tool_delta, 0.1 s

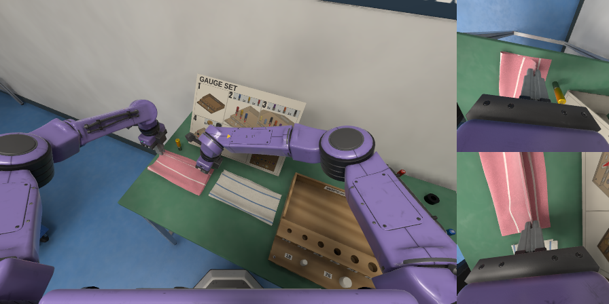R -90 657 396, -23 97 10, 42 1 91, 3. L -279 657 484, 0 100 -2, 42 2 91, 3. Base. Head 0 54. Camera 711, 0 81 59, 100 0 0

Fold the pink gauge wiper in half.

R491526526499500500497 L501526527499501500497 B500500500
